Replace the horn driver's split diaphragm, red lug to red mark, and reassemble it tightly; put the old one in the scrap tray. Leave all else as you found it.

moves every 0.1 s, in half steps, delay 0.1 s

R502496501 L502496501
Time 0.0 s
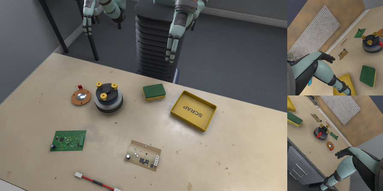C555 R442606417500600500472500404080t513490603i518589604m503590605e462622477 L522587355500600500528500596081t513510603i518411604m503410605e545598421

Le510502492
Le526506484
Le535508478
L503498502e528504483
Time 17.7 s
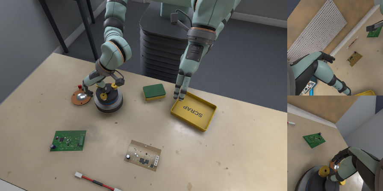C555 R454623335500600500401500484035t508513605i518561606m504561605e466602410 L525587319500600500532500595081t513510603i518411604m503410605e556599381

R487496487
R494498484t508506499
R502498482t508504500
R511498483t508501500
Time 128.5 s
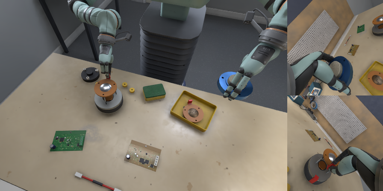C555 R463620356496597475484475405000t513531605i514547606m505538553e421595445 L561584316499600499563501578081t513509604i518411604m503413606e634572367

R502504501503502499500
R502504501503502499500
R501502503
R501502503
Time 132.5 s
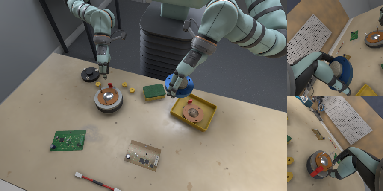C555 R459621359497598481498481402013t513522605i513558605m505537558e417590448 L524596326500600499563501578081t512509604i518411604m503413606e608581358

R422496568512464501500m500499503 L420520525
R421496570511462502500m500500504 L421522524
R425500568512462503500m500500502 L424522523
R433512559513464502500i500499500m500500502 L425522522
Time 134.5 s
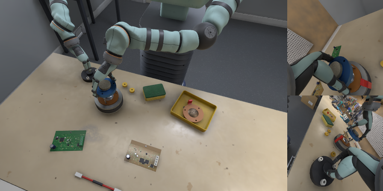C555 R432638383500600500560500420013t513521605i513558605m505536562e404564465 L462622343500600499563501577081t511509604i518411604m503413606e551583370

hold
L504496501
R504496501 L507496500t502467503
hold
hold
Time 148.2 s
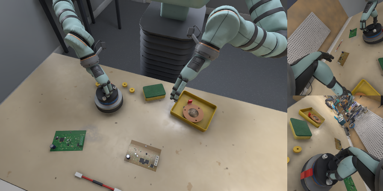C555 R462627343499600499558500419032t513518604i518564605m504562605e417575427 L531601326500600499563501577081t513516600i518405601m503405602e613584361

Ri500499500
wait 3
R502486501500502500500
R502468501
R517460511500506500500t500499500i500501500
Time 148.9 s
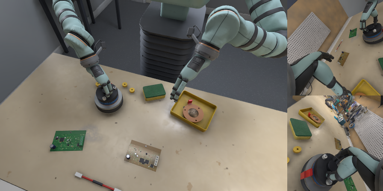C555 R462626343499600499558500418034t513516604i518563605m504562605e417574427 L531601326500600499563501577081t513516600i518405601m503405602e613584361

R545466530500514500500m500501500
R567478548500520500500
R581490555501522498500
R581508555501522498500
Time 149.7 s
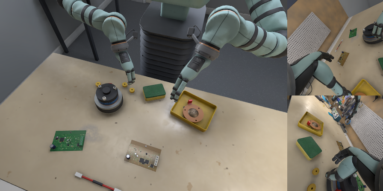C555 R485628358500600500533500406035t513515604i518564605m504563605e420581427 L531601326500600499563501577081t513516600i518405601m503405602e613584361

R502556504500512500500
R501532503500506500500
hold
R501500503
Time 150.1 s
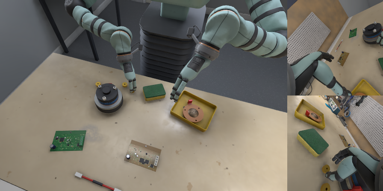C555 R486641359500600500524500403035t513515604i518564605m504563605e424590430 L531601326500600499563501577081t513516600i518405601m503405602e613584361

hold
hold
hold
R502512501
R502528501
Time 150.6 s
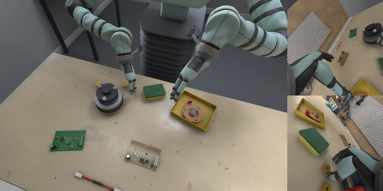C555 R486641359500600500524500403035t513515604i518564605m504563605e424590430 L531601326500600499563501577081t513516600i518405601m503405602e613584361

R502530501
R501524503
hold
R501500503
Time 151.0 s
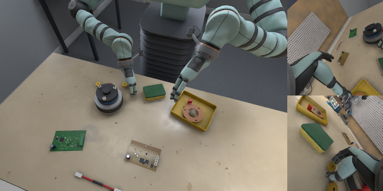C555 R486648359500600500524500403035t513515604i518564605m504563605e426594431 L531601326500600499563501577081t513516600i518405601m503405602e613584361

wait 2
Rt500506500i500494500m500495500
Rt500511500i500489500m500489500
Rt500503500i500498500m500499500
Rt501508498i500495499m500498499
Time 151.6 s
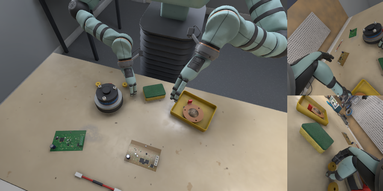C555 R486648359500600500524500403027t513520604i518559605m504559605e426594431 L531601326500600499563501577081t513516600i518405601m503405602e613584361

Rt500499500i500499500m500497500
Rt500503500i500496500m500498500
Rt500507499i499494499m500497500
Rt501511497i499493498m500498499
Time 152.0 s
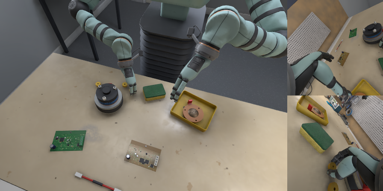C555 R486648359500600500524500403021t513522604i518556605m503556605e426594431 L531601326500600499563501577081t513516600i518405601m503405602e613584361

R502486501500498500500m500497499
R502466501500490500500t501510497i500493498m500496499
R501446503500470500500t501510497
R499432502500446500500i500492498
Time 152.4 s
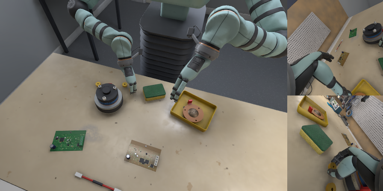C555 R486645359500600500527500404018t513524604i517555605m503556605e425592431 L531601326500600499563501577081t513516600i518405601m503405602e613584361

R501426503501432498500t501512497i499491498m500495499
R499424502501428498500t501514496i499490497m500495498
R497428498500426500500t501515496
R493432496500426500500
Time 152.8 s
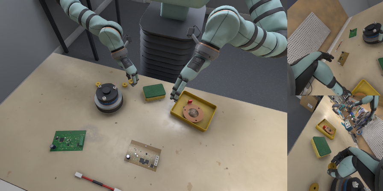C555 R486630359500600500567500426018t513524604i517555605m503556605e417574425 L531601326500600499563501577081t513516600i518405601m503405602e613584361

R486442488503428499500
R475456480503426499500
R463470473501426498500
R454482464498426499500
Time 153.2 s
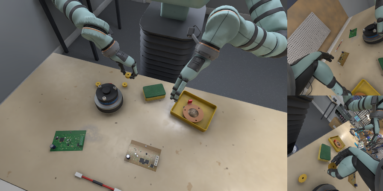C555 R482619356499600501596501472018t512525604i517554605m503555605e418564419 L531601326500600499563501577081t513516600i518405601m503405602e613584361

R451494462498428499500
R451502465500428500500
R465510474502442501500
R485522490501466503500
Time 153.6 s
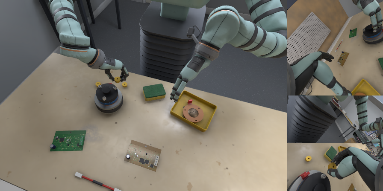C555 R472617348501600500596499527018t512525604i517554605m503555605e428565408 L531601326500600499563501577081t513516600i518405601m503405602e613584361

R497520501499484502500
R499508504
hold
R501498503501502503500
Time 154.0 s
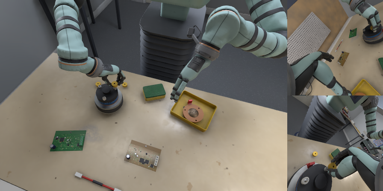C555 R470621346501600500590499543018t512525604i517554605m503555605e433566404 L531601326500600499563501577081t513516600i518405601m503405602e613584361

hold
hold
R499498502
R498498503
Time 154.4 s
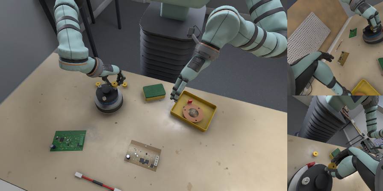C555 R470621346500600500591500542018t512525604i517554605m503555605e433566403 L531601326500600499563501577081t513516600i518405601m503405602e613584361

R499498504
R499500504
R501502503
R501504503
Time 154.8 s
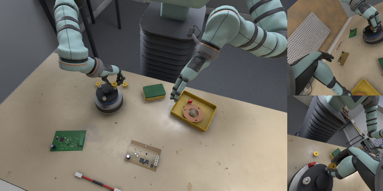C555 R470622347500600500591500542018t512525604i517554605m503555605e433566404 L531601326500600499563501577081t513516600i518405601m503405602e613584361

R501504503
R501502503
hold
R501498503
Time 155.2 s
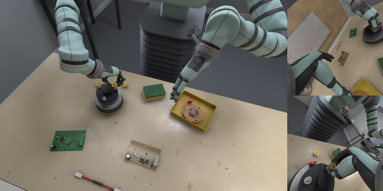C555 R470623347500600500591500542018t512525604i517554605m503555605e434567404 L531601326500600499563501577081t513516600i518405601m503405602e613584361

hold
hold
R501498503498522499500t502519493i500488496m501494498
R502498501498548499500t502520493i500487496m501493498
R501498503500572500500t503521493i499487496m501492498
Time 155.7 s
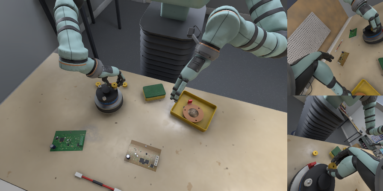C555 R470623347500600500595500531017t512525604i518554605m503555605e432568405 L531601326500600499563501577081t513516600i518405601m503405602e613584361

R501498503500588500500
R502498501500596500500e447490556
R500498500500598500500
R500498500498596499500
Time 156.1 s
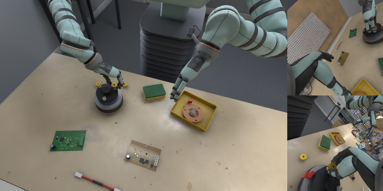C555 R470623347499600501594501466017t512525604i518554605m504555605e421567416 L531601326500600499563501577081t513516600i518405601m503405602e613584361

R500500500498596499500
R499500502500596500500
R501500503500596500500
R500500500500596500500
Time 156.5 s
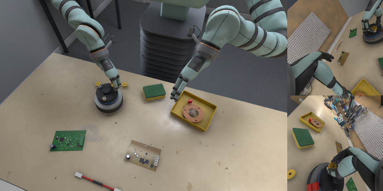C555 R470623347500600501548501412017t513525604i518555605m504555605e415561423 L531601326500600499563501577081t513516600i518405601m503405602e613584361

R500498500497598501500
R500498500499598502500
R498500499500598500500
R497500501501598503500
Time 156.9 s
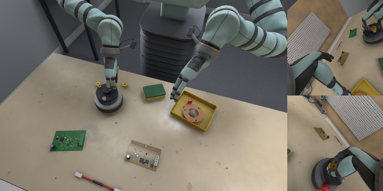C555 R471623346501600500477501403017t513525604i518554605m504555605e419567419 L531601326500600499563501577081t513516600i518405601m503405602e613584361

R499498502501598503500
R499500502501596503500
R499500502502590501500e560496444
R499498502502556501500
